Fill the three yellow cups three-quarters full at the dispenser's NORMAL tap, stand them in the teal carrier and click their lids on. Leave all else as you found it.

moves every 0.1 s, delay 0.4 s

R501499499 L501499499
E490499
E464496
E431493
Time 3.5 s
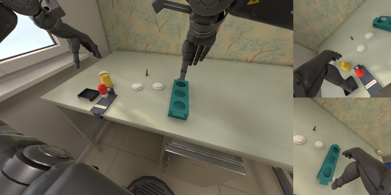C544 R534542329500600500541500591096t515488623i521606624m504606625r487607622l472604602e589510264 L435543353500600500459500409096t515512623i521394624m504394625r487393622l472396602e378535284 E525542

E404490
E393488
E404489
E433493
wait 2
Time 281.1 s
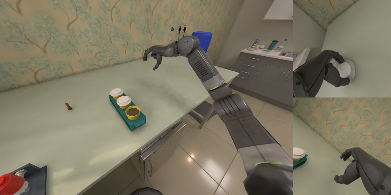C540 R504552387462587532433450555062t515509625i523585626m506585625r490540566l479539560e582569314 L326604281500600500584500446059t515491624i524419626m506416625r490460561l479460555e368550192 E492538

L517471504500504500500
L533474509500509500500r499498499
L548479513500514500500
L554484515500515500500
L558487517500516500500
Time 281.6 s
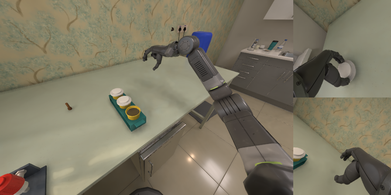C540 R504552387462587532433450555062t515509625i523585626m506585625r490540566l479539560e582569314 L327598281500600500584500446059t515491624i524419626m506416625r490459558l478459552e369550191 E492538

L558489517500516500500
L557489517500517499500e495506512
L557488516500517499500e494508516
L557488516500516499500
L557489516500516500500
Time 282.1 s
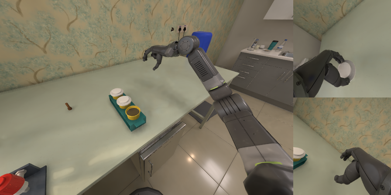C540 R504552387462587532433450555062t515509625i523585626m506585625r490540566l479539560e582569314 L350590289499600500569501428059t515491624i524419626m506416625r490458557l478459552e368550192 E492538

L557489517500516500500
L557488517500516500500
L557488516500516499500
L557488516500516499500
L558488516500516500500
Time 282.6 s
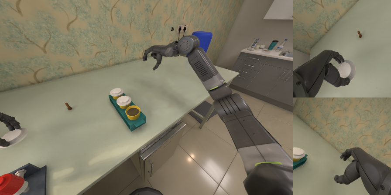C540 R504552387462587532433450555062t515509625i523585626m506585625r490540566l479539560e582569314 L378584297499600500547500411059t515491624i524419626m506416625r490458557l478459552e365553203 E492538

L558488516500516500500e501504556
L558488516500516500500
L557488516500516500500
L557489516500516500500
L557489516500516499500
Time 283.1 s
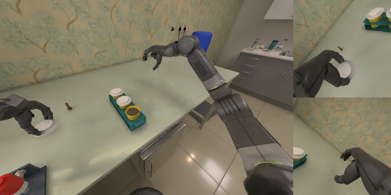C540 R504552387462587532433450555062t515509625i523585626m506585625r490540566l479539560e582569314 L406579305500600500521500402059t515491624i524419626m506416625r490458557l478459552e363557227 E492538

L557488515500516499500
L557488515501516500500e525495552
L557488515501517500500e529492549
L558489515500517500500e532492547
L556488515500516500500e535493544
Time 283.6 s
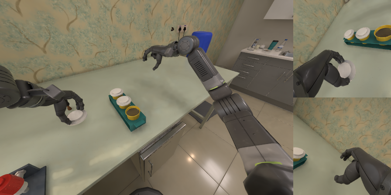C540 R504552387462587532433450555062t515509625i523585626m506585625r490540566l479539560e581569314 L431575313500600500496500400059t515491624i524419626m506416625r490458557l478459552e368557251 E492538

L557489515500516500500e537492541
L555488515501515499500
L552489514501515499500
L541491511501512499500
L529494508500508500500
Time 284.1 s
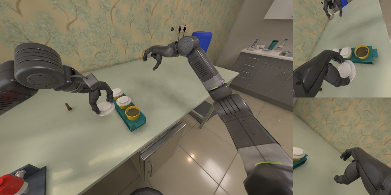C540 R504552387462587532433450555062t515509625i523585626m506585625r490540566l479539560e581569314 L461569322499600500466500406059t515491624i524419626m506416625r490458557l478459552e387552279 E492538

L515496503500504500500
L505498500
L500499499501500499500
hold
hold
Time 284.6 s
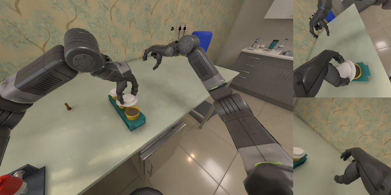C540 R504552387462587532433450555062t515509625i523585626m506585625r490540566l479539560e581569313 L482565328500600500448499415059t515491625i524419626m506416625r490458557l478459552e400549290 E492538

L499509499
L499520500499500500500
L499530500
L499532501499500501500
L499529499
